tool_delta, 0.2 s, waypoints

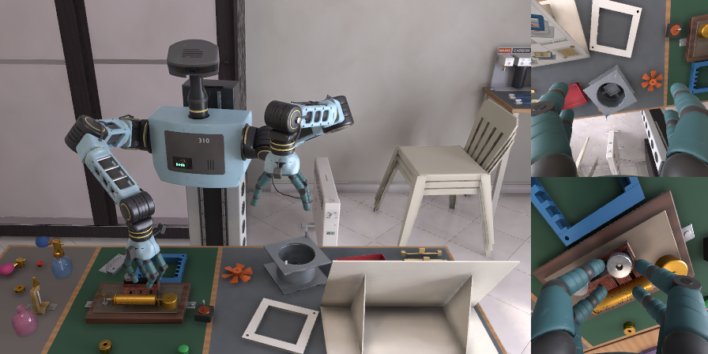R -321 850 1089, 0 100 0, 88 0 -48, 32, tips 19 -24 131, 19 24 131, -19 24 131, -19 -24 131. L 42 611 1093, 0 100 0, -99 0 17, 112, tips 19 66 131, 19 -66 131, -19 -66 131, -19 66 131. Base. Camera 1733, 0 45 89, 100 0 0

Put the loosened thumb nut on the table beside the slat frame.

R500500501500500501501i500500500m500500500r500499500 L500500500500500500500 B500500500
